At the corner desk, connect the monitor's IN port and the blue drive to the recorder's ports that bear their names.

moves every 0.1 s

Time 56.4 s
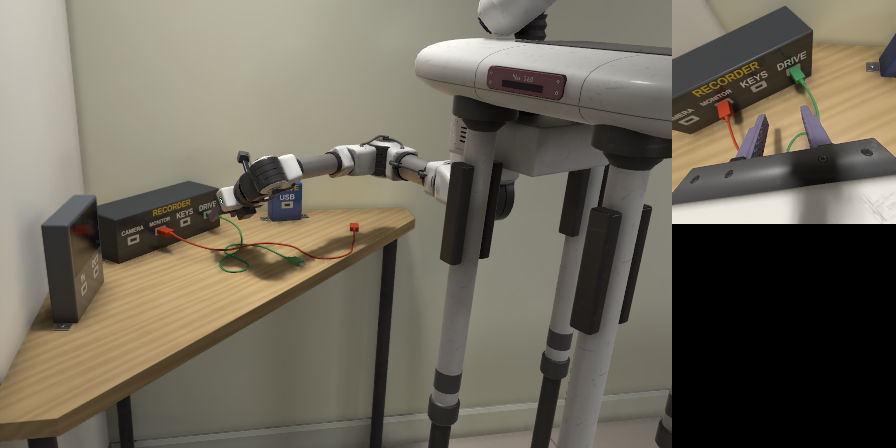C519 R445620601449560561577500564046e540587628

R559504525499516498500
R559503524498516499500
R559503524498516499500
R559503524498516499500
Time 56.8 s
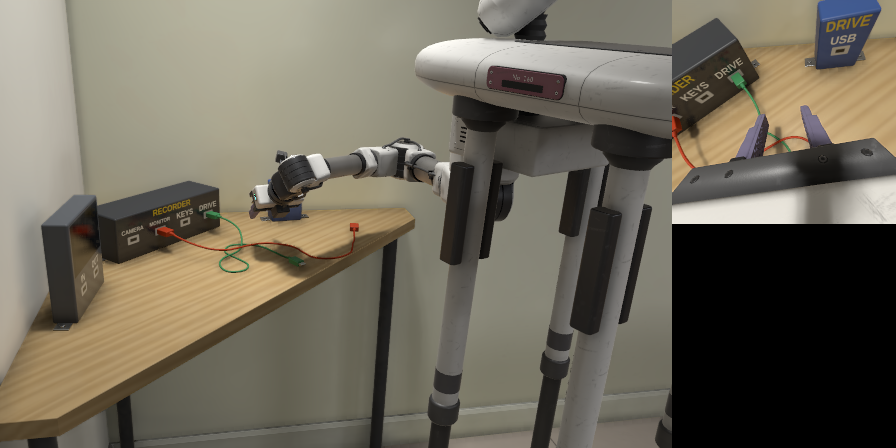C519 R468621611463562569588500547046e554590634

R559503524499516499500e541418505
R559503524498516499500e542385496
R565502526499517498500e546407494
R569503526497518498500e551464496
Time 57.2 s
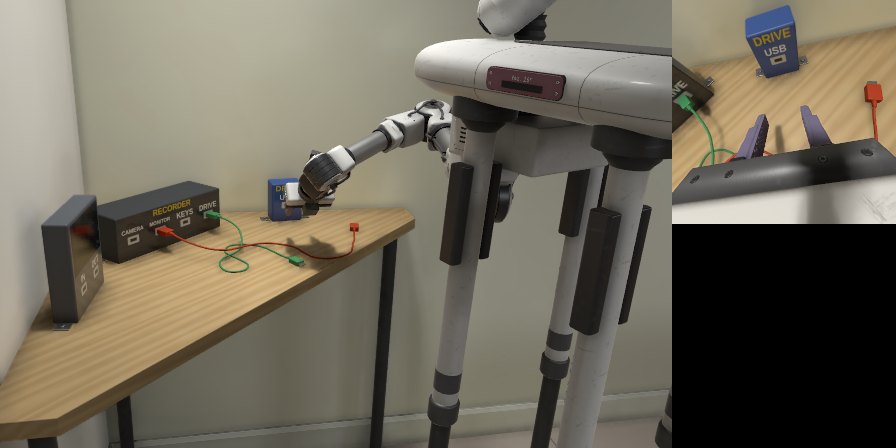C519 R491622620478563574596500528046e570562634

R562504524497516499500
R557503523498516500500
R553505521499515500500
R546509520499514500500e537494494
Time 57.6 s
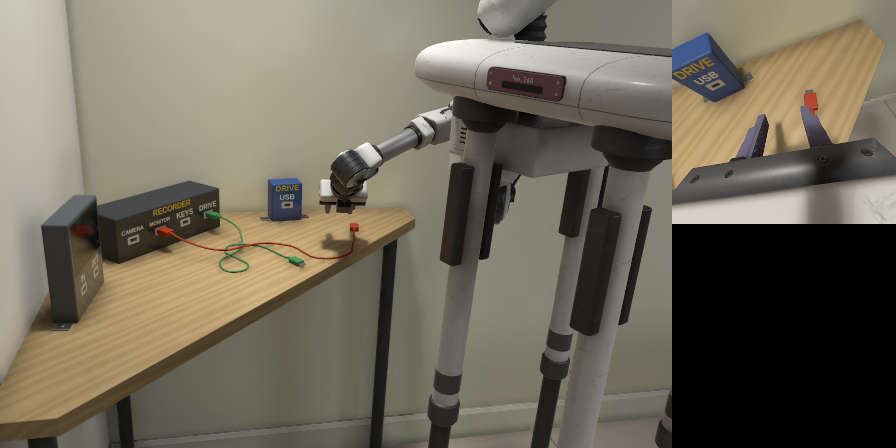C519 R514623630495566575600500507046e590562634

R531513516499510499500e521487493
R516514511499507499500e506490496
R505512506500504500500
R502508504500502500500
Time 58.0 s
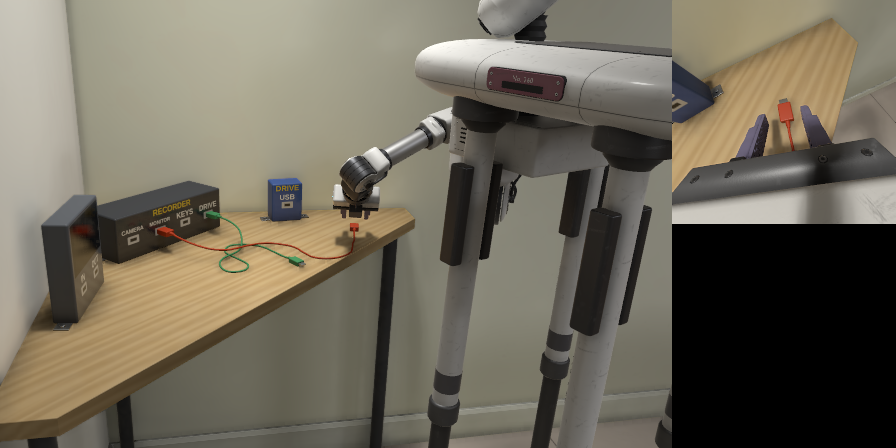C519 R523628635503566575600500496046e595559632

R500504502500501500500
R500502501
hold
R500501500
